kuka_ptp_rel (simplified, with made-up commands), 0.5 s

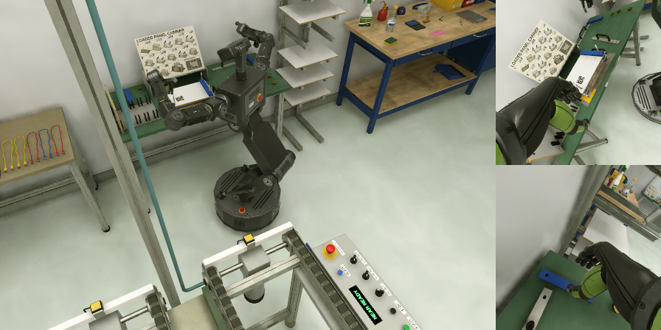R joints 112 71 -122 58 63 -84 111, 432 -729 987, 18 -10 -98, -46 -89 0, 51, tips 15 14 124, 21 79 125, 4 80 125, -12 80 122, -28 82 110. L joints -5 109 32 113 138 -73 -32, 344 275 1168, 0 0 -100, -42 91 0, 50, tips 15 -15 124, 21 -79 125, 4 -79 125, -12 -80 122, -28 -82 109. Torso joints 407. Base. Camera -1019 1481 2442, 38 -57 -73, -84 -55 -1

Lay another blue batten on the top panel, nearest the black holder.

R: PTP_REL {A1 -10.00, A2 -0.80, A3 0.31, A4 -1.05, A5 1.80, A6 7.48, A7 5.31}
L: GRIP(49.4)
